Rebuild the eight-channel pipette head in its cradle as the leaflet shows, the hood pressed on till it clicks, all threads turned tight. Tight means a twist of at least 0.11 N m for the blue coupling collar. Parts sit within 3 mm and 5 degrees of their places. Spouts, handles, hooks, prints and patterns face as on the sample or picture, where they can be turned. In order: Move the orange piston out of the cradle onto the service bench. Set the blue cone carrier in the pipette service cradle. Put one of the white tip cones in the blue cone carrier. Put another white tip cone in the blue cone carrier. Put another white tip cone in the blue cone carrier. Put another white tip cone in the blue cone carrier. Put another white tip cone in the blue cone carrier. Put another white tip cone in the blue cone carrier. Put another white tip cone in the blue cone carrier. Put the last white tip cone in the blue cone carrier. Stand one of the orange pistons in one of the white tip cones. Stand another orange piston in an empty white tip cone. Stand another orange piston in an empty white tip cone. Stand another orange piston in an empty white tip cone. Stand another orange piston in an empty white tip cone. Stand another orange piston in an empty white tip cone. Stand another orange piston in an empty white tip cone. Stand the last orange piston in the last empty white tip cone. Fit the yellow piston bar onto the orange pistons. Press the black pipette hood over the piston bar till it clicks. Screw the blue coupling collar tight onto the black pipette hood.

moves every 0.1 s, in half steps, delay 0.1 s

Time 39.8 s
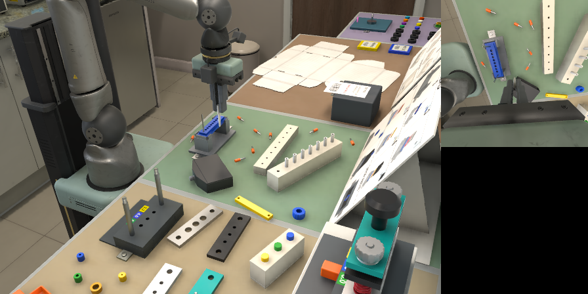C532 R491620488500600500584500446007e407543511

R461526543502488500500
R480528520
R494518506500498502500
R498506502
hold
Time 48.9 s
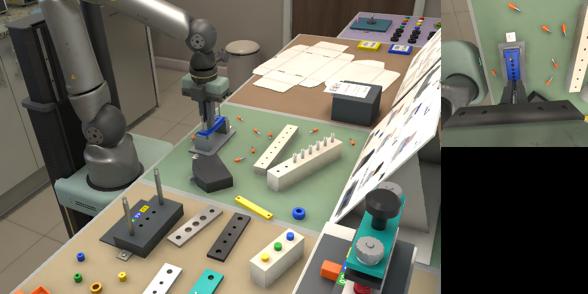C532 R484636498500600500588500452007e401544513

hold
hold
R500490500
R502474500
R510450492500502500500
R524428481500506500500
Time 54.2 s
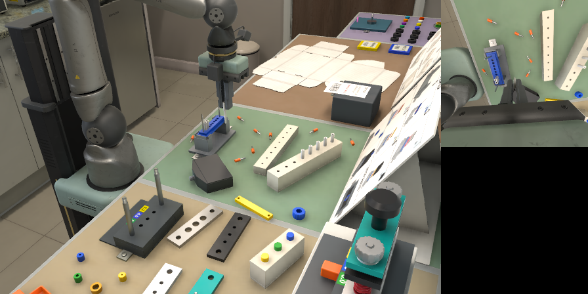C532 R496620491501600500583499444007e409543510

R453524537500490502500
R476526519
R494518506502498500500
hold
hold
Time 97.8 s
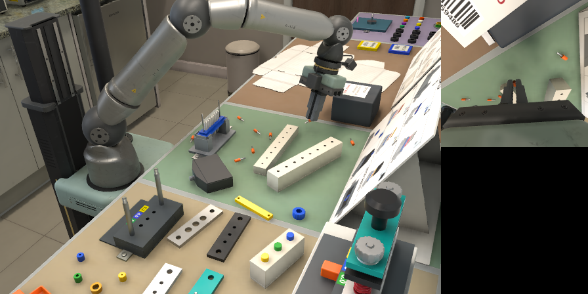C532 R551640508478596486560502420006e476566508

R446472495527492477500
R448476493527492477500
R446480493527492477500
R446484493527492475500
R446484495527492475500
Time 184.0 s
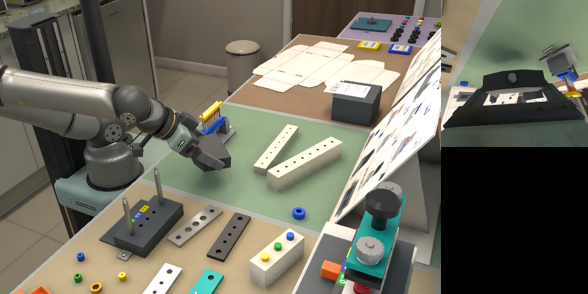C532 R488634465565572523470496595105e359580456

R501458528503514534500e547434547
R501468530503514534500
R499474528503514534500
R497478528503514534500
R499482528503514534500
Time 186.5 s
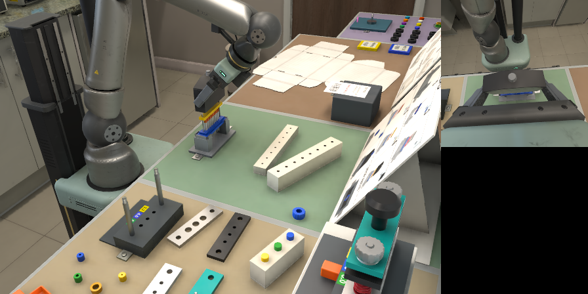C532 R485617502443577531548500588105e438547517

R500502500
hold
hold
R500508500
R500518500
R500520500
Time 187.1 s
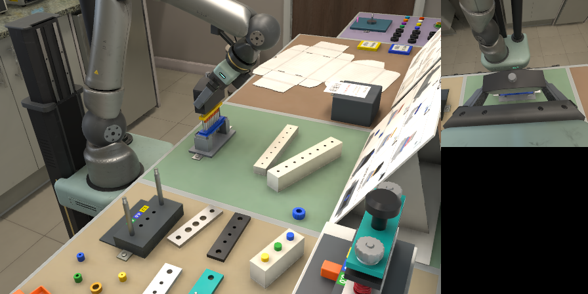C532 R485618502444577531548500588105e438547517

R500516500e510502510
R500510500
hold
hold
hold
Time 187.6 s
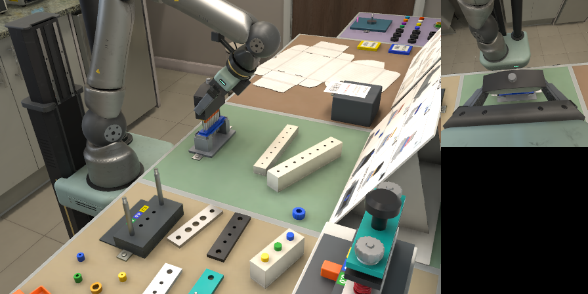C532 R485622502444577531548500588105e440547519

R500508500
R500520500500500498500
R498528500500500496500
R498530500500500496500
R498528500498500496500
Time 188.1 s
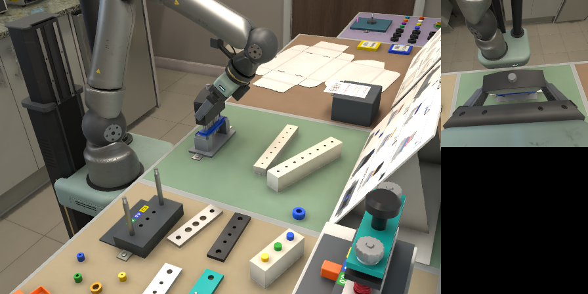C532 R485625502445578531548499588105e440547519

R498526500498500496500
R498518500
R502512500
R506506502
R508504502
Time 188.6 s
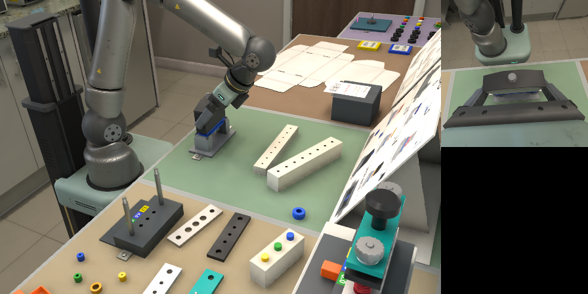C532 R485632502447579530548499588105e441548520

R506504502500500504500
R504506500502500506500
R502508500504500504500
R500510500502500500500
R500514500
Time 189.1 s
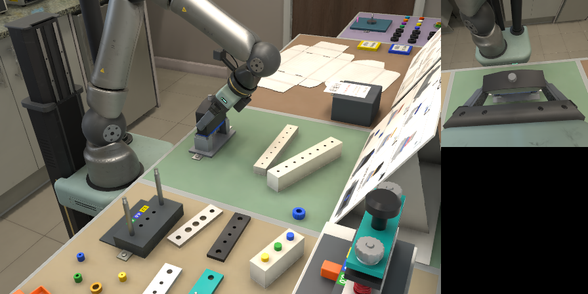C532 R485633502444576531549500587105e446549521

R500518500
hold
hold
hold
R500510500
R500504500500500498510
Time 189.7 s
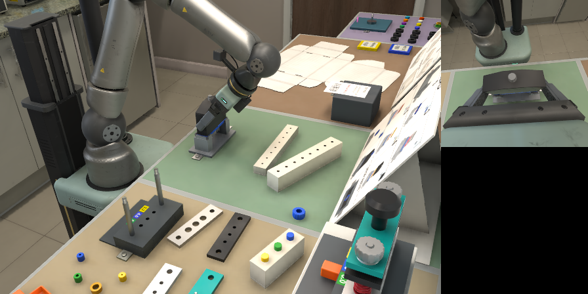C532 R485633502443576532548500587105e446549522

R500502500
hold
hold
R500496500
R500480500
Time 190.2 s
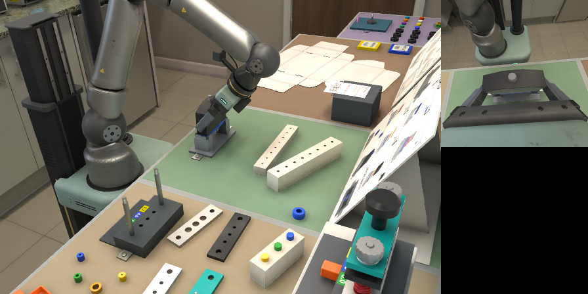C532 R485633502444577532548499587110e446549521

R500460498
R502432496500498498500e472490491
R508412490500496498500
R515416472500490494500
R527436449500482488500
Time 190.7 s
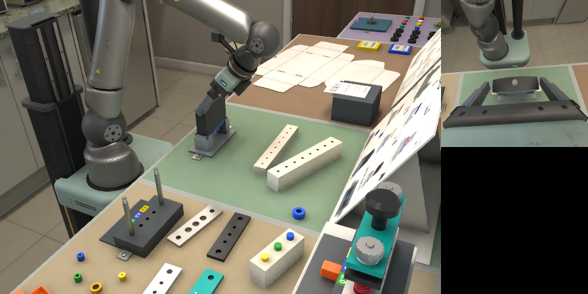C532 R486619501444577530547499588110e440547519

R536476433500474482500
R544516421502472480500
R546534417502470480500
R546536419499470478482
R546534419499470478500
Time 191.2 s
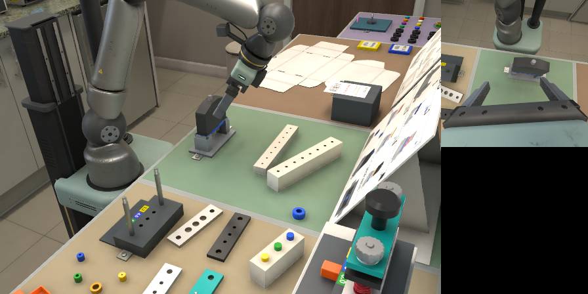C532 R496615483452586519525492597110e447549517

R548534417499468478478e544520489
R548534419499468478500e542520485
R548534419499470476488e537518477
R550534417499470476500
R550534419499470476488
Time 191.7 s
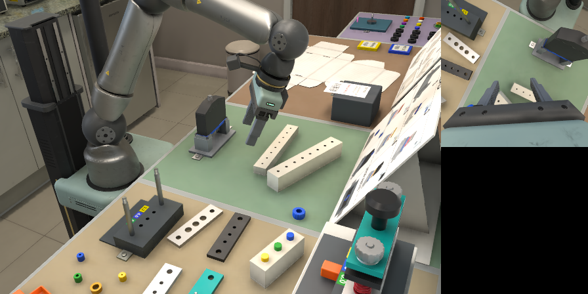C532 R509624461467594508494490599067e459555512

R550534421499470478500
R550534421499470476485
R550534421499470476500
R548534421499470478500
R548546425499470478500e531528455
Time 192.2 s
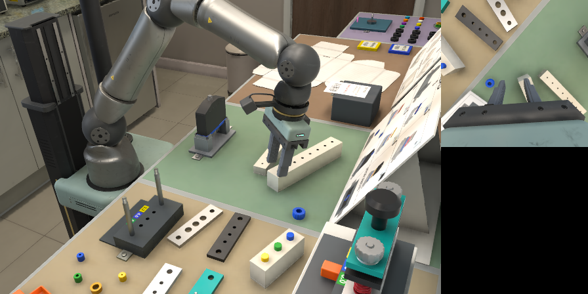C532 R523633439486599502465494593040e468560501

R540554435500474480500
R527552457500484486500
R512544482
R504526496
R502510500498500498500
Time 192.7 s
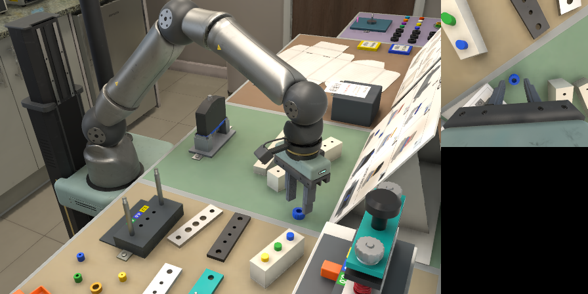C532 R531645425499600500447499585040e474567492

hold
hold
R500512500
R498524500
R500522500
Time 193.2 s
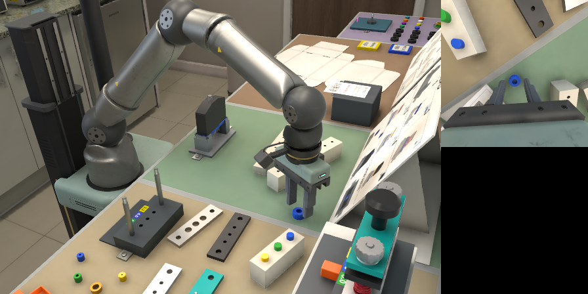C532 R531648425500600499447501585040e475567492

R500510500
hold
hold
R500500500500500500479
hold
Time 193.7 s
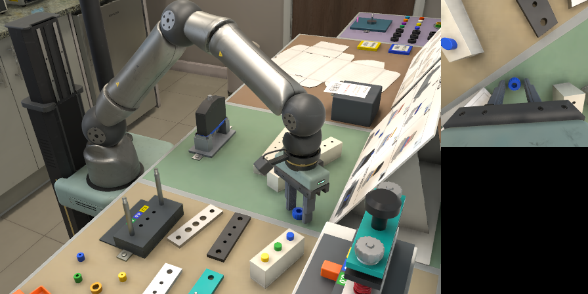C532 R531651425500600500448500585040e475567492

hold
hold
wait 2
R500482502500498500490
R498458506500496500500
R490430516500490500500
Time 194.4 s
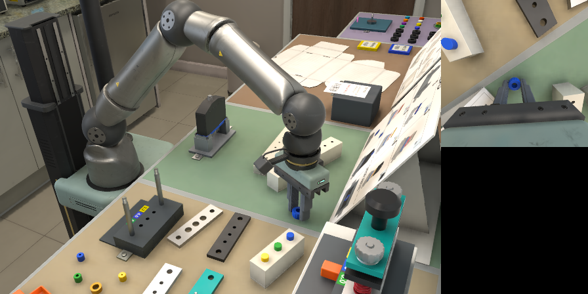C532 R531649425500600500447500585025e475567492

R483416530502480500500e461466523
R473418545502472500500
R467434555500466502500
R465448557500462502500
R467460557500462500500
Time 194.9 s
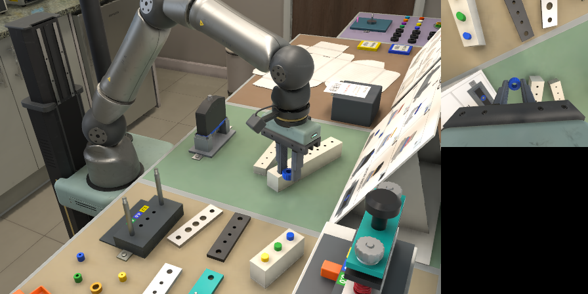C532 R526629434500600500431500572025e462557498

R467468557500464500500
R465472559500464502500
R467478559502462502500
R467482557502462500500
R467484557500462500500
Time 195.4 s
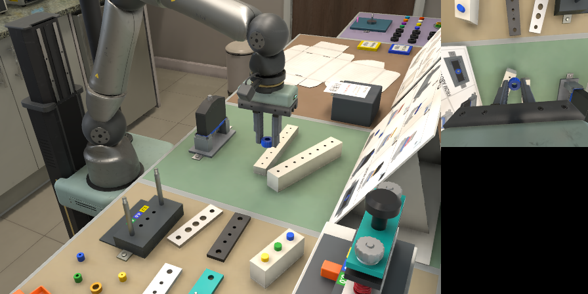C532 R516620450500600500409500542025e444548504

R465484557500464500500
R467488559500464500500
R467488557500462502500
R467488557500462502500
R467490557502462500500
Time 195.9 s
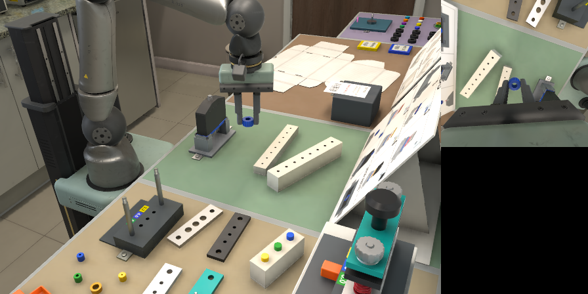C532 R507617466500600499400500508025e427544505

R465490557502464500500
R465490559500464500500
R465492559500462500500
R467492557500462502500
R467492557502464502500
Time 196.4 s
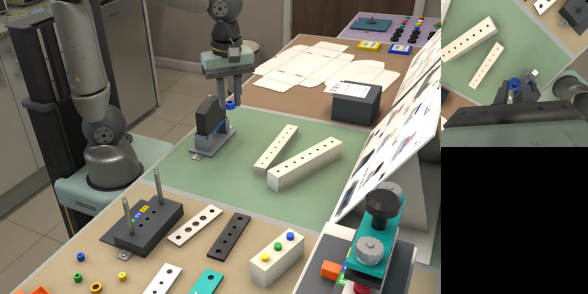C532 R498614482501600500404500472025e410543504

R467492557502464500500e454506481
R467494557500462500500
R469498555500464500500
R475504545500472500500
R483508528500482500500
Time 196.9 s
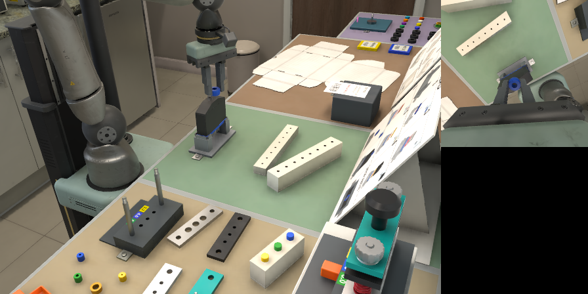C532 R490612496500600500418500443025e398545500

R492512514502490502500
R496512504
R500508500500500500500
hold
hold
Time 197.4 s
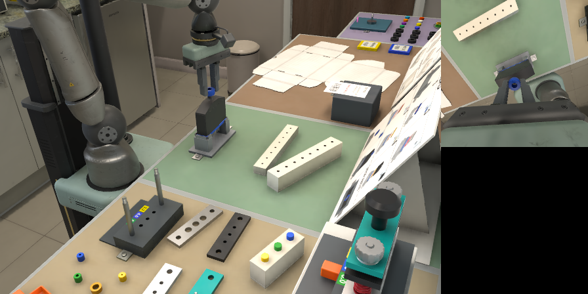C532 R486615502500600500426500433025e397545499

R500506500
R498512502
R500514500
R500512500
R500508500
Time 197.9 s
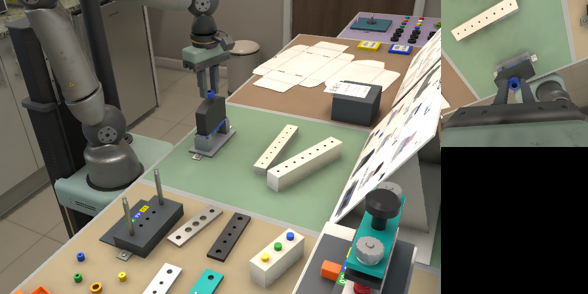C532 R486617502500600500426500433025e397545499

hold
hold
R500504500500544500500
R500504500500588500500
R500504500500604502500
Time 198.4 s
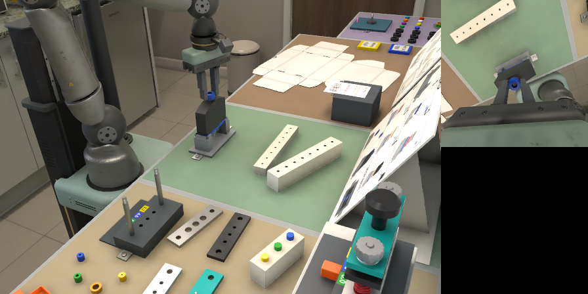C532 R486617502500600500423500437025e396545500

R500504500500608502500
R500504500500608500500
R500504500500606500500
R500504500500606500500
R500504500500606500500
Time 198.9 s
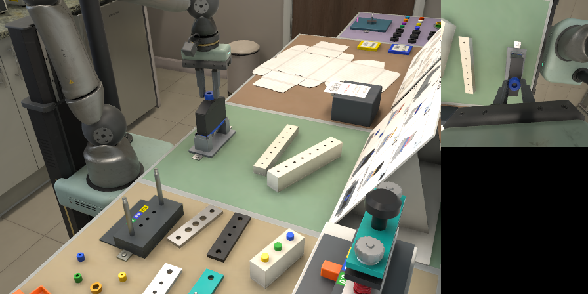C532 R486618502500600500408500538025e397545505

R500504500500608500500
R500504500502608500500
R500504500502606500500
R500504500500606500500
R500504502500608500500
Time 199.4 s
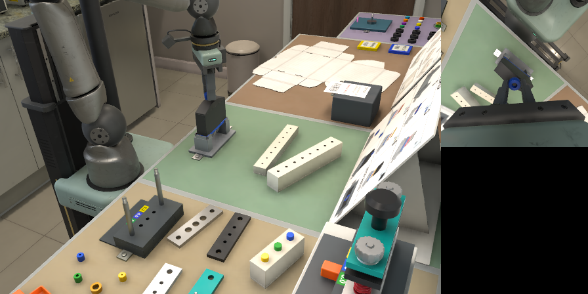C532 R486618502500600500483500599025e397544509

R500504500500608500500
R500504500502606500500e502500508
R500504500502606500500
R500504502500606500500
R500504502500608500500
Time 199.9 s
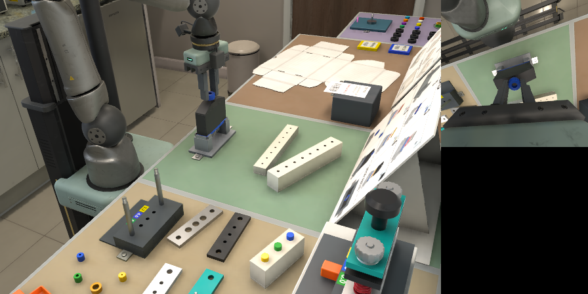C532 R486618502500600500574500567025e398544512

R500504500500608500500
R500504500500606500500
R500504502500606500500
R500504502500608500500
R500504502500606500500
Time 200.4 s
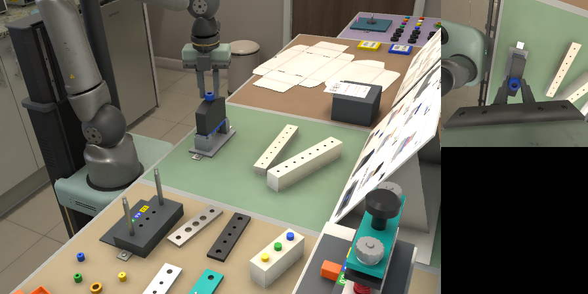C532 R486618502500600500599500484025e398545517

R500504500500606500500
R500504500500606500500
R500504500500600500500
R500504500500570500500
R500504500498534500510
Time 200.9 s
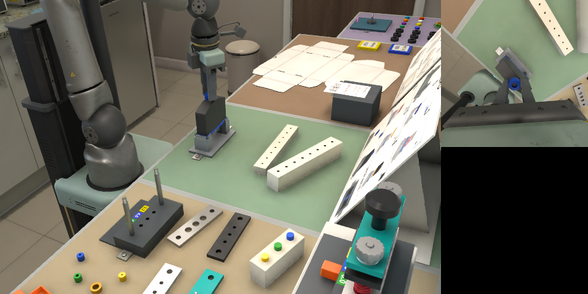C532 R486618502500600500540500408025e399545521

R500504500498512500508
hold
hold
hold
hold
R500500500500454500500
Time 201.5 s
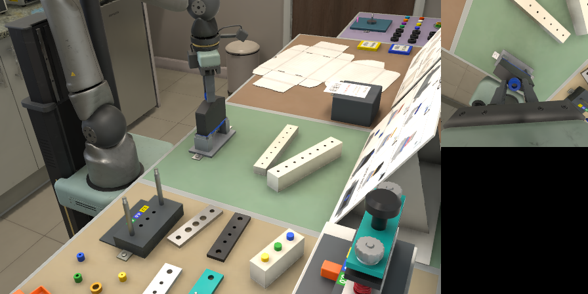C532 R486618502500600500517500401033e399545522

R500500500500408500500
R500500502502392500500
R500500502502392500500
R500500500500392500500
R500500498500390500500
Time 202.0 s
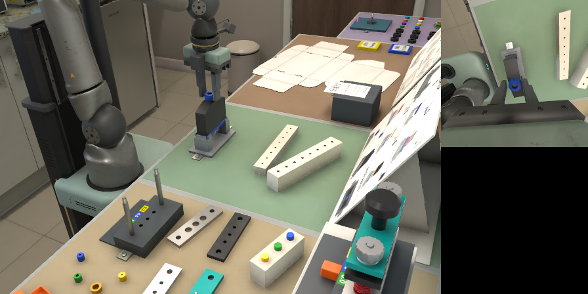C532 R486618502500600500586500448033e398545519

R500500498500390500500
R500500500500392500500
R500500502500392500500
R500500500500392500500e497498478
R500500500500392500500
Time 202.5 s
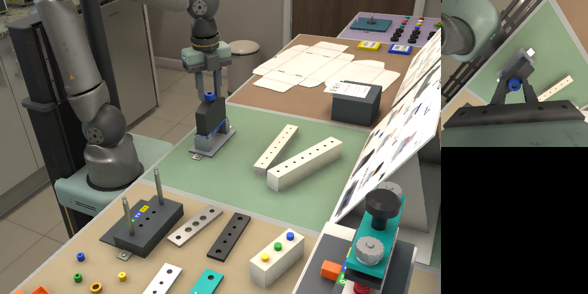C532 R486618502500600500592500539033e398544515

R500500500500392500500
R500500500500392500500
R500500500500392500500
R500500500500390500500
R500500500500390500500
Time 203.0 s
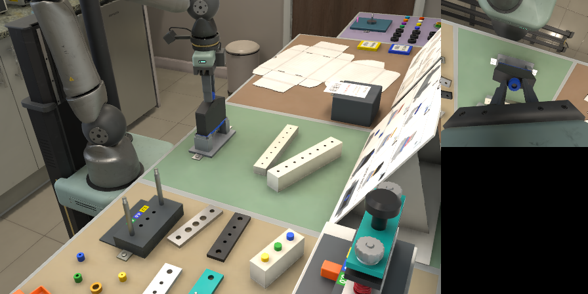C532 R486618502500600500504500600033e397544510

R500500500500392500500
R500500500500392500500
R500500500500392500500
R500500500500392500500
R500500500500390500500
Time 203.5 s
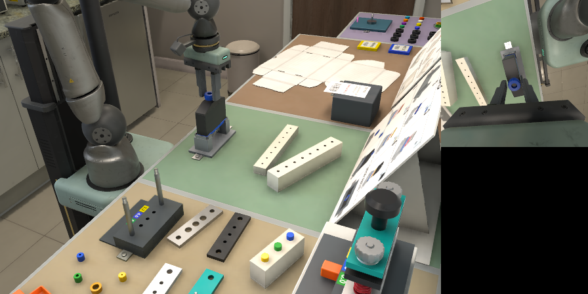C532 R486618502500600500416500554033e397544506

R500500500500398500500
R500500500500432500500
R500500500500468500500
hold
R500500500500498498500
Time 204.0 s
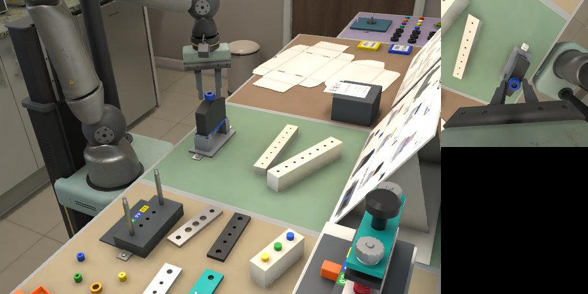C532 R486618502500600500400500493033e397544503

R500500500500500498486
hold
hold
hold
hold
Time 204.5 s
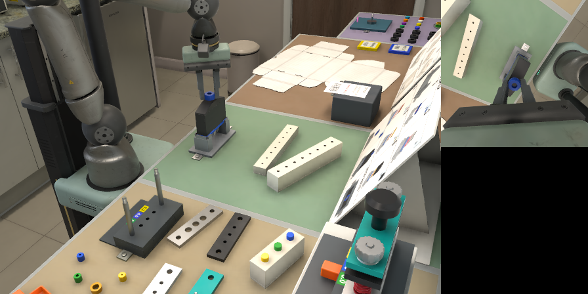C532 R486618502500600500400500493026e397545503

hold
R500500500500546500490
R500500500500592500500
R500500500500608500500
R500500500500608500500e502500508
R500500500500608500500
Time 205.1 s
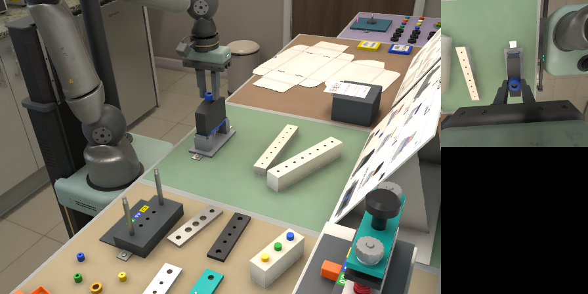C532 R486618502500600500416500555025e397544506

R500500500500608500500
R500500500500610502500
R500500500500610502500
R500500500500608500500
R500500500500608500500
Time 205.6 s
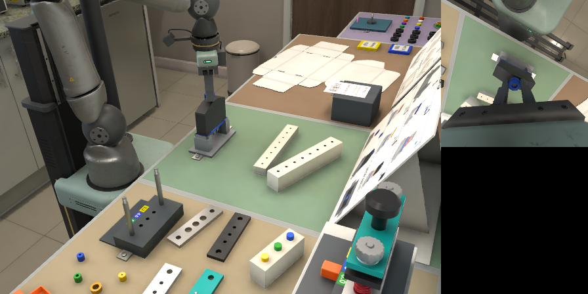C532 R486618502500600500505500600025e397544509

R500500500500610500500
R500500500500610500500
R500500500500608500500
R500500500500608500500
R500500500500608500500
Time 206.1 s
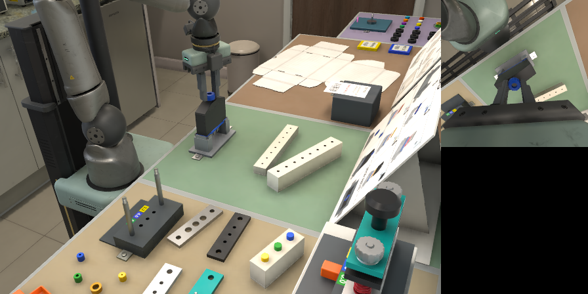C532 R486618502500600500588501547025e398544513

R500500500500610498500
R500500500500610498500
R500500502500608500500
R500500502500608500500
R500500500500608500500
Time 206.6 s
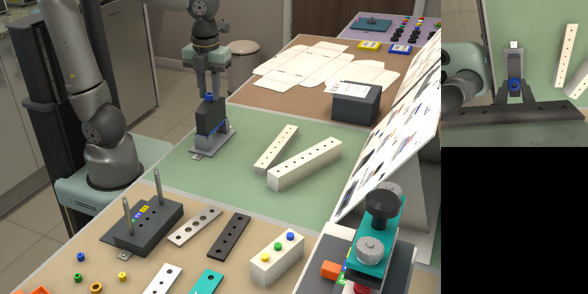C532 R486619502500600500590500457025e398544518

R500500500500610498500e500502510
R500500500500602498500
R500500500500568500500
R502500500500532500510
R502500500500512500508
